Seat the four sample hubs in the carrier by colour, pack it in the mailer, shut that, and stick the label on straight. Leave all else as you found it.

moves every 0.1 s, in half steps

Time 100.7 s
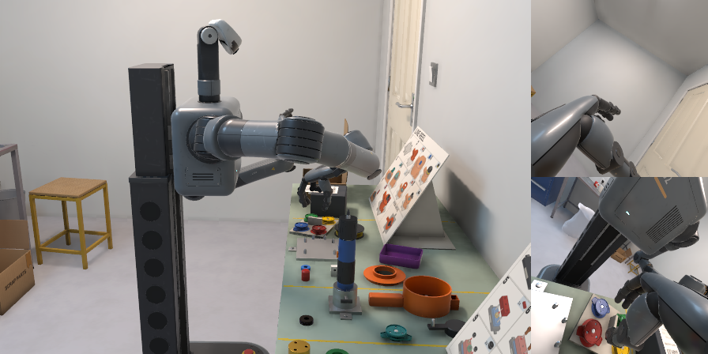C515 R539619612502598517419492558043t517517624i526577625m506577625r487540567e520555521 L534582745574498567564532430096t517513622i529394623m506393625r482393621e437633701

R546472483520560502500e436494447
R546472483520560500500e435490453
R546474481520560500500e435492459
R546474481522560500500
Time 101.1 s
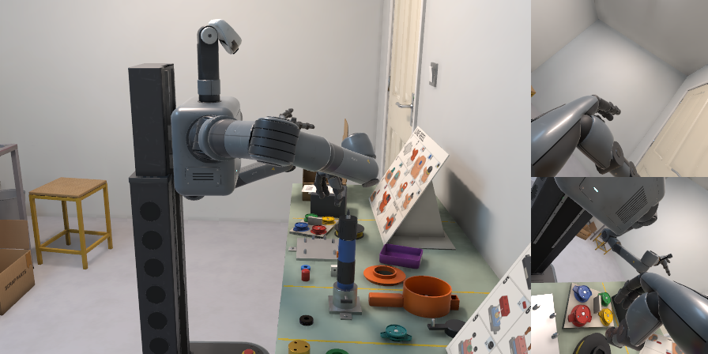C515 R549613609512595529452480585043t517517624i526577625m506577625r487540567e507553511 L534582745574498567564532430096t517513622i529394623m506393625r482393621e437632701

R546474483522560502500
R541476486520556502500
R533480488516546500500
R523486491510530499500
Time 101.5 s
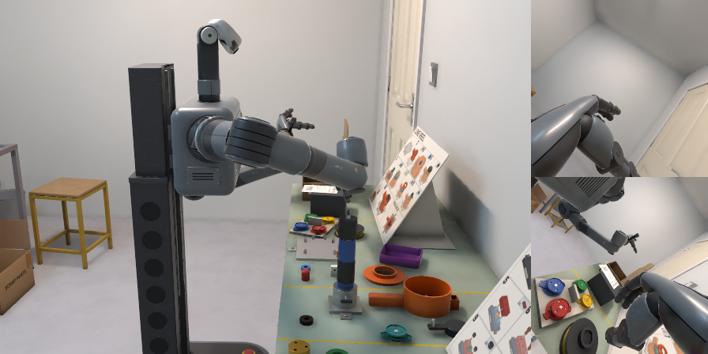C515 R558608606524591535486468594043t517517624i526577625m506577625r487540567e495553506 L534582745574498567564532430096t517513622i529394623m506393625r482393621e437632701

R512494495504514500500
hold
hold
hold
B499500498
